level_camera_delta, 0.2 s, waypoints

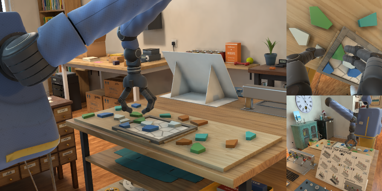R -53 440 1564, 2 100 -1, 93 -2 -36, 51, tips 0 -37 161, 15 36 162, -15 36 162. Camera 1341, -1 23 97, 100 6 0

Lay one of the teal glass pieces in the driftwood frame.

R477500551501506500499t500500500i500500500m500500500
